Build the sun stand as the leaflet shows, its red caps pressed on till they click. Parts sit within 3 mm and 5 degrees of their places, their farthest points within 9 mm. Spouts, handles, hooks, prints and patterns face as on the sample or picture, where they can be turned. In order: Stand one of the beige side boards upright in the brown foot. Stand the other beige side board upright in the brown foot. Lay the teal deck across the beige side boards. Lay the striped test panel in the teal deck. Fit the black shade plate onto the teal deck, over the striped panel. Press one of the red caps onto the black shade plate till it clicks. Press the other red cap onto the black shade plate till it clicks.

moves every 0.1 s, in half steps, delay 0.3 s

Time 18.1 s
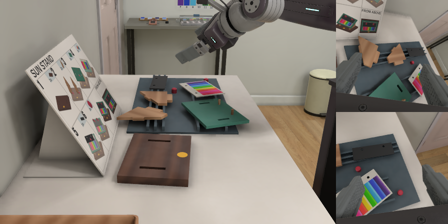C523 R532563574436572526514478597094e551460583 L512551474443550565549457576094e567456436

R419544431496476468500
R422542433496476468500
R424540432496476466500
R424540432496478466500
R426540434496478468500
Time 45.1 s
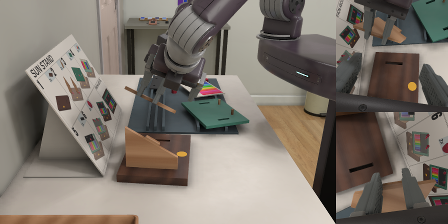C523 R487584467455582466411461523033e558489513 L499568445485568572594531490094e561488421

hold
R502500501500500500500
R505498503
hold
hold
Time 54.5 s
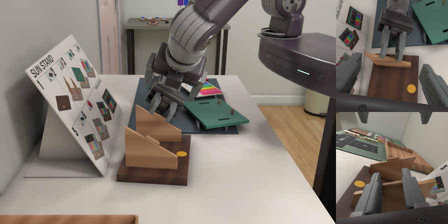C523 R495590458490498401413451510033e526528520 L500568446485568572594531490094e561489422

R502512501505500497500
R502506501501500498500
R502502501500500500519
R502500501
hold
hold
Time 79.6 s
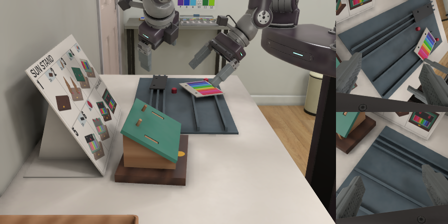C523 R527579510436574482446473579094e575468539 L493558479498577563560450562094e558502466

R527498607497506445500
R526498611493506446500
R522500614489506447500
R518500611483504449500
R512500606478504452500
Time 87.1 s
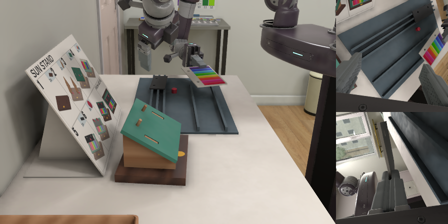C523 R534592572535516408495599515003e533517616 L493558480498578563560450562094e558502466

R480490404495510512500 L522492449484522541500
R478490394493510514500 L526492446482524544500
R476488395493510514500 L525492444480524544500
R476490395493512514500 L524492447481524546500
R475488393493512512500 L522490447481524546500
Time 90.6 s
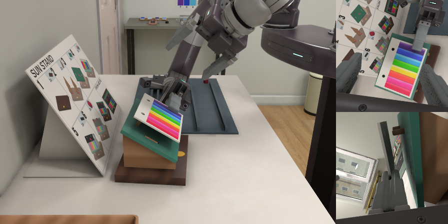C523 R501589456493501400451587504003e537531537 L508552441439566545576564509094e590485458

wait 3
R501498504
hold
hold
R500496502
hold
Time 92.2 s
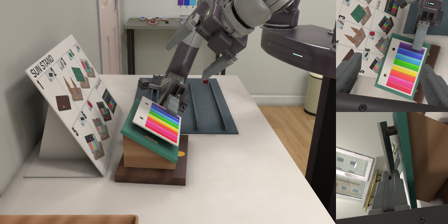C523 R501590457492505400452588508003e537529537 L508552441439566545576564509094e590485458

hold
hold
R503498503
R501500504500500500510
R500500502500500500508
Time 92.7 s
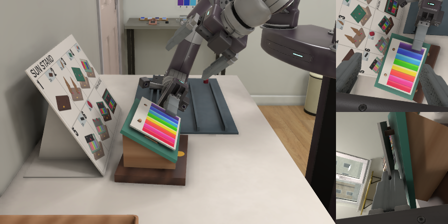C523 R500591457491508401452587511003e537528537 L508552441439566545576564509094e590485458

hold
hold
R501500504
R502498508
R503496514
R503496522
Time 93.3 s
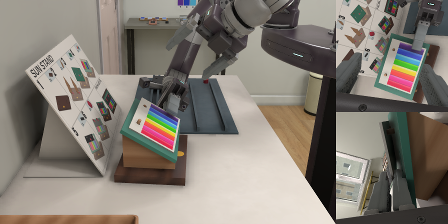C523 R500591457491508401452587511010e537529537 L509552441439566545576564509094e590485458

R505494528
R504494532
R504494534
R506492533
R507486529
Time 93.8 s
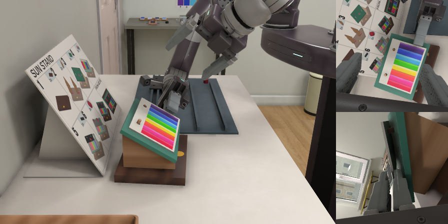C523 R501590462491508401453587512011e536526539 L508552441439566545576564509094e590485458

R514478521
R516474515
R512482507
hold
hold
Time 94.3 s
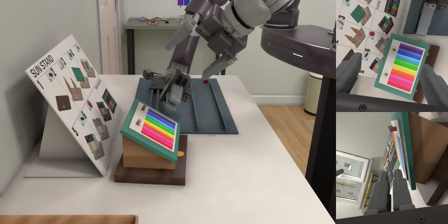C523 R503587468491508401453587512011e535520542 L508552441439566545576564509094e590485458

R500496502
R500496506500500502540
R500498525503498505540
R498500548509494510540
R494500576515490517540
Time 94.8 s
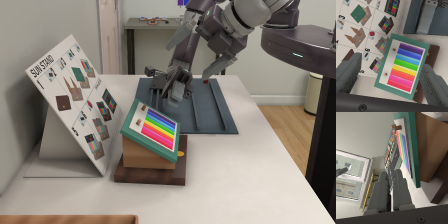C523 R504586469491508401452587512011e535519542 L508552441439566545576564509094e590485458

R493504597518488524540
R492504607519488526514
R492504609521488526500
R490504610521486526500
R490504610521486526500
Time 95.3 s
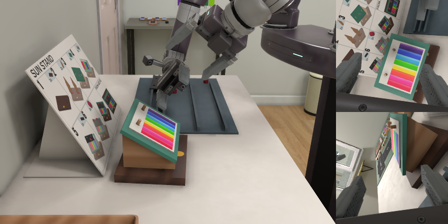C523 R502587488496520402438576518094e531512556 L508552441439566545576564509094e590485458

R490504610521486526500
R490504610521486526500e492470566 Le498504499
R490504610521486526500
R490504610521488526500
R490506610523488525500
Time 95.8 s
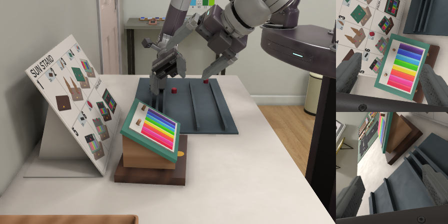C523 R500588516501537407420556521094e528504574 L508552441439566545576564509094e590485458

R490504610523486525500
R490504610521486526500
R489502612521486526500
R489504612523488525500
R488502610523488525500
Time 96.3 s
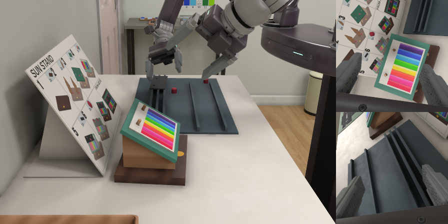C523 R497589544500553415407532520094e530498590 L508552441439566545576564509094e590485458

R488502608521486526500
R489502606520486524500
R491502587517490520500
R493500562514494515500
R496500532508496508500
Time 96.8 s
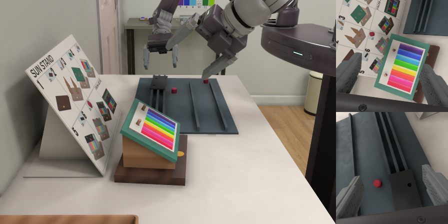C523 R494590572496567425401507512094e534495604 L508552441439566545576564509094e590485458

hold
R502500501
hold
hold
hold
R501498498
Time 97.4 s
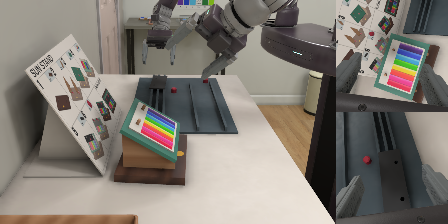C523 R493590581494571430400500509094e536494607 L508552441439566544576564509094e590485458

R503498497
hold
R502498500
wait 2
R502514485500500500478
R503530470
R502540460
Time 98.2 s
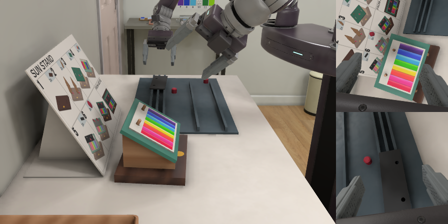C523 R493590581494571430400500509094e536494607 L508552441439566544576564509094e590485458

R500542461
R500540467
R502538477
R501528487
R501520498
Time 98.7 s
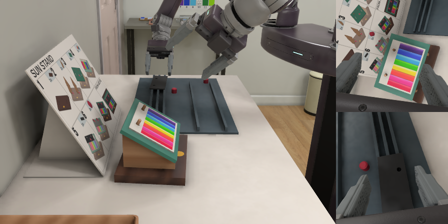C523 R493600572494571430400500509072e532501603 L508552441439566544576564509094e590485458

hold
R502502500
R502498500
R502498500500498500477
hold
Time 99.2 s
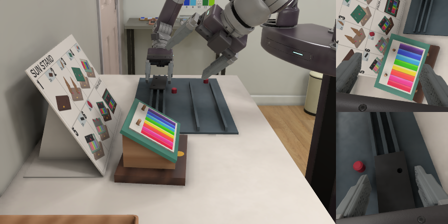C523 R493605570494571430400500509072e530505602 L508552441439566544576564509094e590485458

hold
hold
R502494501
R502490501
R502488500500500502490
hold
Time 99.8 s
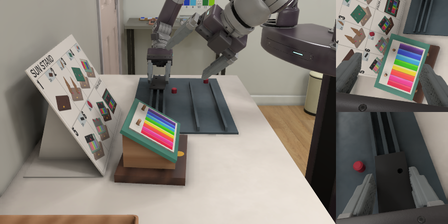C523 R493605570494571430400500508055e530505602 L508552441439566544576564509094e590485458

R502496500
hold
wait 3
R501476498 L510498483500496500500
R501454489 L520498464500492500500
R502442458500500506500 L530498445500486500500
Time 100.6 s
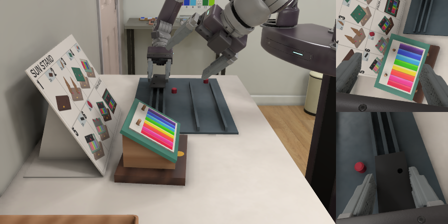C523 R493604570494571430400500508054e531503602 L508552441439566544576564509094e590485458

R501444423500500515500 L535498434500484500500
R502452402500500516500 L532500438500486500500
R501460397499500513500 L524500455500488500500
R500464395499498511500 L513498478
R501468397500500510500
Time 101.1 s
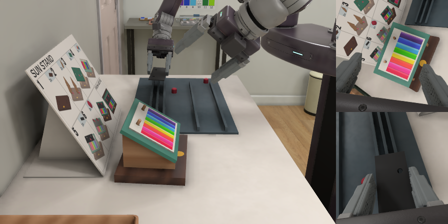C523 R492593560489571430401493509054e535491592 L514552430435566538575564516094e594485453

R500468395501500512500 L500498502
R502470394499500511500
R502472392499500511500
R502474392499500511500
R502474392500500510500
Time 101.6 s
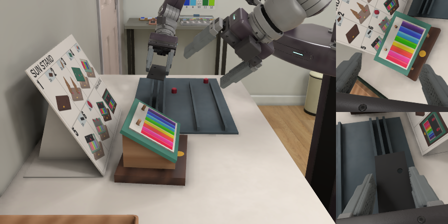C523 R492585532482570431402483508054e540485574 L516552425434566536574564519094e595485453

R502476392500500508500
R502476392498500509500
R502478392499500511500
R502480392499500511500
R502480392499500511500
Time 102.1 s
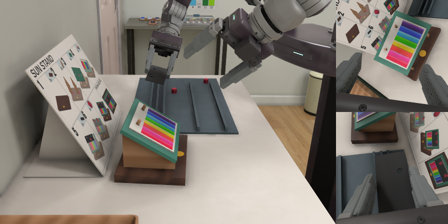C523 R492579504477569431403475508054e545483558 L516552425434566536574564519094e595485453

R502480392500500510500
R502482392500500510500
R502484392499500511500
R500486393499500511500
R500488393499500513500
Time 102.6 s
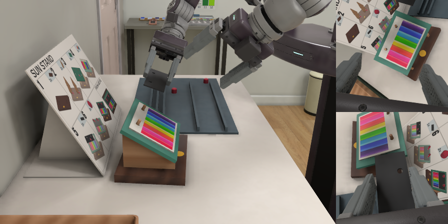C523 R492575476471567432406467507054e549487543 L516552425434566536574564519094e595485453

R499490391500500515500
R499496391500500516500
R499502399500500516500
R492514428497500513500
R485522458498500509500
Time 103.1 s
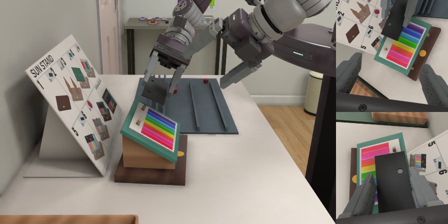C523 R492573447465564432410457507054e552497527 L516552425434566536574564519094e595485453

R487516483
hold
hold
R501498506500500502500
hold
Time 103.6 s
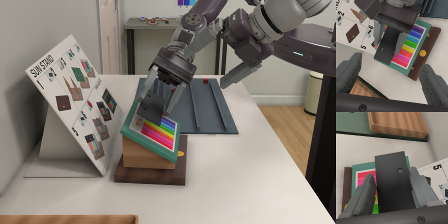C523 R490577433460561432413450506054e552508521 L516552425434566536574564519094e595485453

R501500506
R500510506
R496518509500502500500
R495522512
R495518514
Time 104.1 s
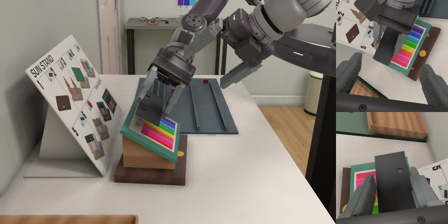C523 R490577433459561432414450506054e552509521 L516552425434566536574564519094e595485453

R499512511
hold
hold
hold
hold
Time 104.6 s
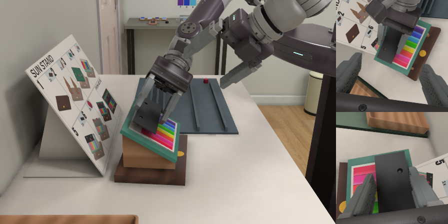C523 R488582435459561433414450507054e551512521 L516552425434566536574564519094e595485453

hold
R503500503
R503502503499500502500
R501504504
R499504504
R497506505
R497508505
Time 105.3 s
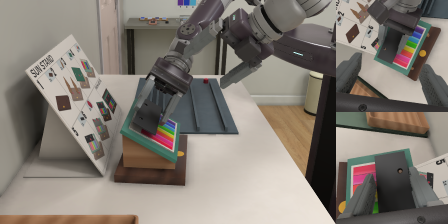C523 R488583435458561432414449507054e551513521 L516552425434566536574564519094e595485453

R497506505
R497506505
hold
hold
hold
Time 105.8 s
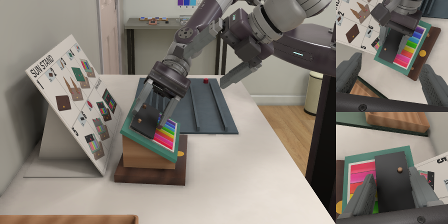C523 R487585435458561432414449507054e550516521 L516552425434566536574564519094e595485453

hold
R503498503500500500513
hold
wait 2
R503496503
R508486506
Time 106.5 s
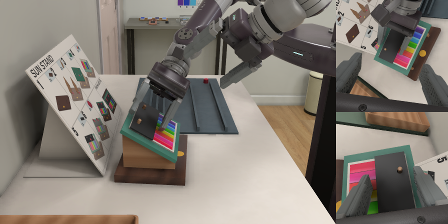C523 R487585435458561432414449507067e550516521 L516552425434566536574564519094e595485453

R517476510
R525462516
R530454521
R530454521
R525464516
R515480511
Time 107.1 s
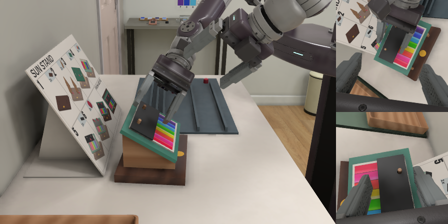C523 R491579437458561432414449507067e553508523 L516552425434566536574564519094e595485453

hold
hold
hold
hold
hold
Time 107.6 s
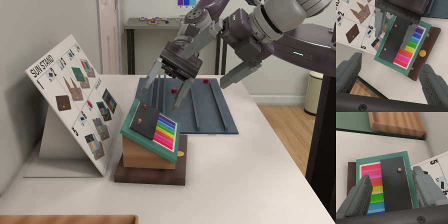C523 R494574439458561432414449507067e556503525 L516552425434566536574564519094e595485453

R501496506
hold
R501498506
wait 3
R503498503 B499504500
B497514500
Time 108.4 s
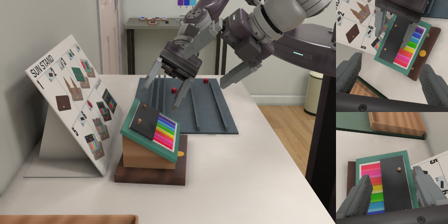C523 R494574439458561432414449507067e556503525 L516552425434566536574564519094e595485453

B494529501
B492543502
B490552502
R505500495500500500500 B489554502
B490551501
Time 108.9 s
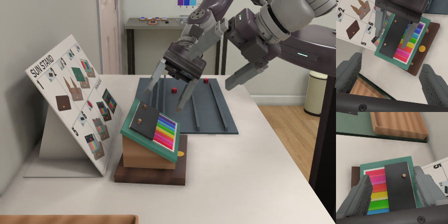C523 R499574430459561432414449507067e561503515 L521551416434566535574564519094e600485443

B492543501
B494531501
B497515501
hold
hold
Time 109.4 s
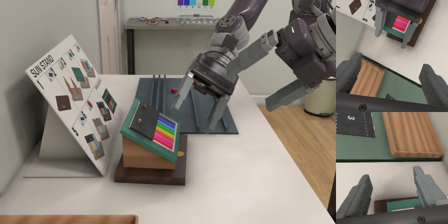C523 R511574406459561432414449506067e571503494 L533552392433566536574564520094e612485421

hold
L505498497
hold
hold
hold
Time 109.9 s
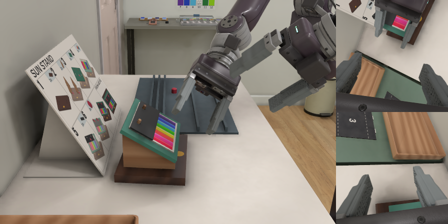C523 R511574406459561432414449507067e572503493 L533552392434566535574564520094e612485420

hold
R505500528500504498527
R507502554499506496500 L502498501
R508502584498510492500
R509506607500512490500
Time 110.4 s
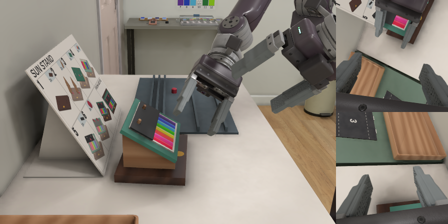C523 R511574408459561432414450507080e572503494 L534552392434566535574564520094e612485420

R513508614499514488500
R516510616500514490500
R518512615500514490500
R520512615498512490500
R520512615498512490500
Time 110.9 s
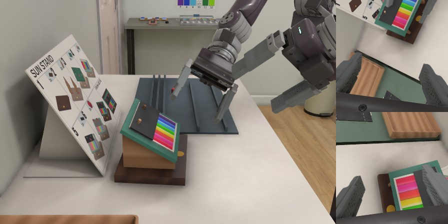C523 R514576433457563436411457517094e579499511 L534552392434566536574564520094e612485420

R520512615500512490500e524478558 Le500502500
R521512614500512490500
R521512614498512492500
R523514614498512492500
R523514614498512490500
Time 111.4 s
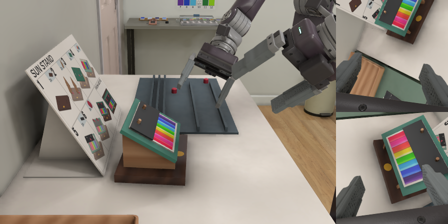C523 R519579462455566439411465528094e587495528 L534552392434566536574564520094e612485420

R521514614498510490500
R523512614498510492500
R523512614498512492500
R523514614498512492500
R523514614498512492500
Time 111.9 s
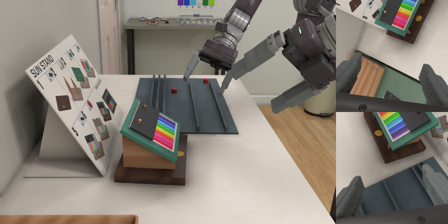C523 R525582491454567442412472537094e591488540 L534552392434566535574564520094e612485420

R525514613498512490500
R525516613498512490500
R523516614496512493500
R523516614496512493500
R526514615498512490500
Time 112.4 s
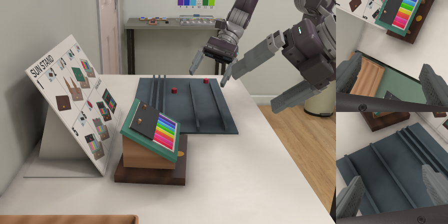C523 R531586520453569444414480547094e589484551 L534552392434566535574564520094e612485420

R524514616498512490500
R523516614496514491500
R523518614496514491500
R523518614496514491500
R520518615496514491500
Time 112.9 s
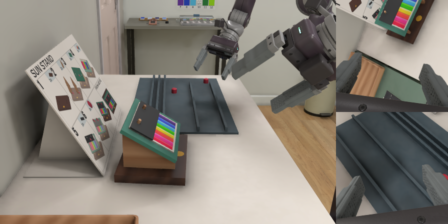C523 R537590548452570446419488557094e587485567 L534552392434566535574564520094e612485420

R517518613494516491500
R515518614494516491500
R512520608496512493500
R508518591499508494500
R504512567
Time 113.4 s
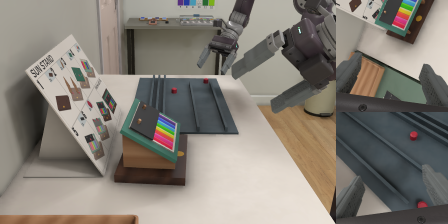C523 R541594577450570448426498568094e588491585 L534552392434566535574564520094e612485420

R503506536
hold
hold
hold
hold
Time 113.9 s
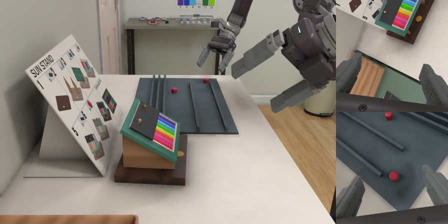C523 R542597592450570449428500570094e589496594 L534552392434566535574564520094e612485420

hold
R500498498
R499500496
hold
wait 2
R492512492500500500460
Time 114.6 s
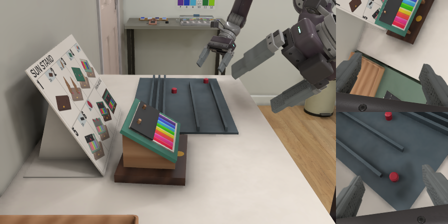C523 R541598591451571449429500570094e588496594 L534552392434566535574564520094e612485420

R481528482500500500460
R481538480500500500460
R487538487500500500466
R494532493
R501524498
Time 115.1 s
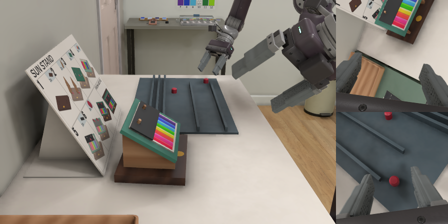C523 R538603588451571449428501570051e585500593 L534552392434566535574564520094e612485420

R502512500
hold
hold
R502498501500500502474
hold
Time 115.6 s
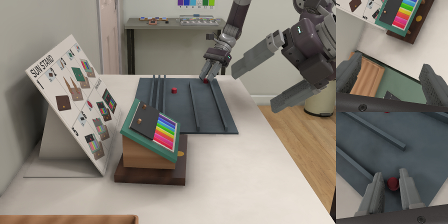C523 R537608587451571449428501570027e583504594 L534552392434566535574564520094e612485420

hold
hold
R502494500
R502478500
R502460500
R502452500
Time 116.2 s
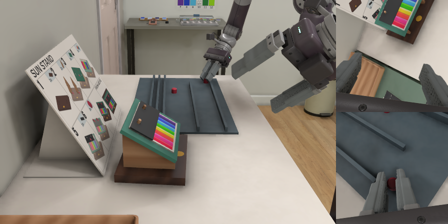C523 R538608587450570449429500570018e584504594 L534552392434566535574564520094e612485420

R502454500
R502470500
hold
hold
hold
